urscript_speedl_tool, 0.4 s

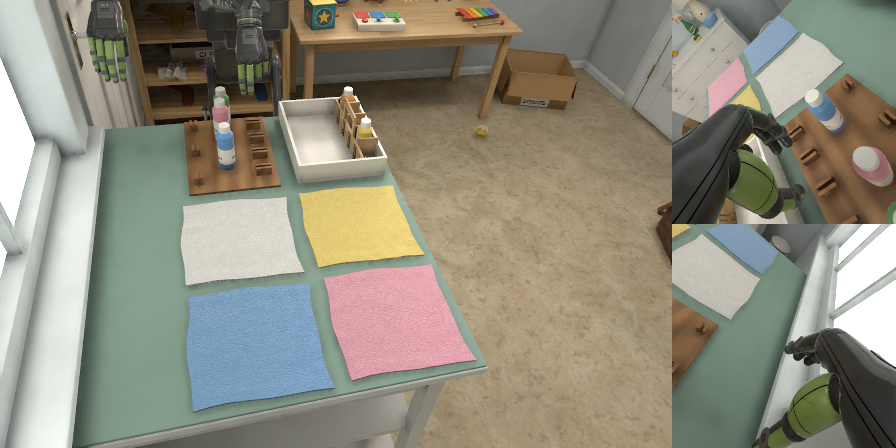R -456 620 1127, 0 100 0, 18 0 -98, 96, tips 15 -12 123, 21 106 124, 4 106 125, -13 107 122, -28 104 102. L -179 694 1199, 0 100 0, -15 0 99, 43, tips 15 -18 124, 24 -76 125, 6 -76 125, -10 -40 66, -21 -39 59. Base. Camera 1682, 5 70 71, 100 -7 0

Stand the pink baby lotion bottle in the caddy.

speedl(in_tool([-0.001, 0.000, 0.000, 0.00, 0.00, 0.00]), a=5) # right
rq_move(0) # right
set_thumb([0.000, 0.000, 0.000]) # right
set_index([0.000, 0.000, 0.000]) # right
set_middle([0.000, 0.000, 0.000]) # right
set_ring([0.000, 0.000, 0.000]) # right
set_little([0.000, 0.000, 0.000]) # right
speedl(in_tool([0.134, 0.034, 0.016, 0.02, 0.01, -0.20]), a=5) # left
rq_move(139) # left
set_thumb([0.000, 0.000, 0.000]) # left
set_index([0.000, 0.000, 0.000]) # left
set_middle([0.000, 0.000, 0.000]) # left
set_ring([0.000, 0.000, 0.000]) # left
set_little([0.000, 0.000, 0.000]) # left
set_base([0.000, 0.000, 0.000])
